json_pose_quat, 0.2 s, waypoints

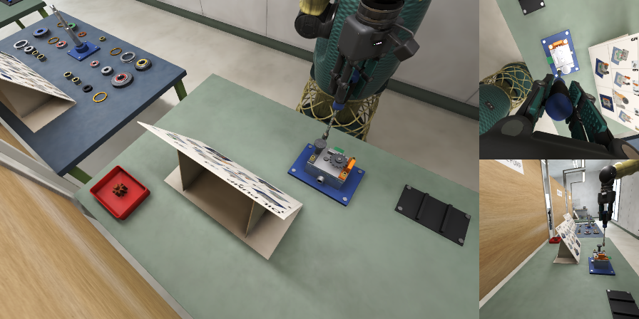R 673 -5 312, 0 -1 -100, 69 -73 1, 30. Base. Camera 1121 -19 674, -44 -29 -85, -43 90 -8
{"arm": {"position": [0.673, -0.005, 0.312], "rotation": [0.004, 0.930, 0.368, 0.000], "gripper": 0.030}, "base": [0.000, 0.000, 0.000]}

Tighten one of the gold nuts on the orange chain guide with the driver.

{"arm": {"position": [0.677, 0.000, 0.340], "rotation": [0.001, 0.848, 0.530, 0.000], "gripper": 0.000}}
